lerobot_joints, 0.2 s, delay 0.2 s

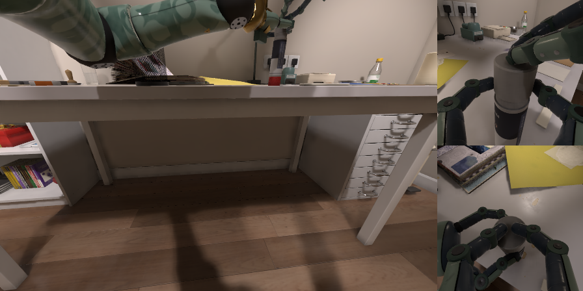R joints 110 -21 -27 33 66 -75 59, 554 210 900, 18 81 -56, 97 -24 -3, 3, tips 0 -8 95, 0 6 95. L joints 89 69 -62 122 -163 47 -20, 554 215 870, 99 -13 -5, -13 -99 0, 27, tips 0 22 94, 0 -16 94. Torso joints 88. Head 39 23. Camera 116 58 755, 72 58 -39, 63 -78 0
{"right_j1.pos": 110.0, "right_j2.pos": -21.1, "right_j3.pos": -27.2, "right_j4.pos": 33.3, "right_j5.pos": 66.0, "right_j6.pos": -75.1, "right_j7.pos": 58.8, "right_grip.pos": 3, "right_thumb_x.pos": 0.0, "right_thumb_y.pos": -7.6, "right_thumb_z.pos": 95.1, "right_index_x.pos": 0.0, "right_index_y.pos": 5.9, "right_index_z.pos": 95.1, "left_j1.pos": 89.1, "left_j2.pos": 68.9, "left_j3.pos": -62.1, "left_j4.pos": 122.3, "left_j5.pos": -163.0, "left_j6.pos": 47.1, "left_j7.pos": -20.4, "left_grip.pos": 32, "left_thumb_x.pos": 0.0, "left_thumb_y.pos": 21.6, "left_thumb_z.pos": 93.8, "left_index_x.pos": 0.0, "left_index_y.pos": -16.1, "left_index_z.pos": 93.8, "t1.pos": 88.0, "pan.pos": 38.8, "tilt.pos": 22.9}

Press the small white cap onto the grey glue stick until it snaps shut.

{"right_j1.pos": 110.6, "right_j2.pos": -21.5, "right_j3.pos": -27.2, "right_j4.pos": 32.2, "right_j5.pos": 65.6, "right_j6.pos": -75.3, "right_j7.pos": 58.7, "right_grip.pos": 14, "right_thumb_x.pos": 0.0, "right_thumb_y.pos": -11.0, "right_thumb_z.pos": 96.6, "right_index_x.pos": 0.0, "right_index_y.pos": 11.0, "right_index_z.pos": 96.9, "left_j1.pos": 88.8, "left_j2.pos": 69.1, "left_j3.pos": -62.3, "left_j4.pos": 122.6, "left_j5.pos": -163.0, "left_j6.pos": 47.3, "left_j7.pos": -20.2, "left_grip.pos": 14, "left_thumb_x.pos": 0.0, "left_thumb_y.pos": -17.5, "left_thumb_z.pos": 66.5, "left_index_x.pos": 0.0, "left_index_y.pos": 24.8, "left_index_z.pos": 50.6, "t1.pos": 87.0, "pan.pos": 38.8, "tilt.pos": 22.9}
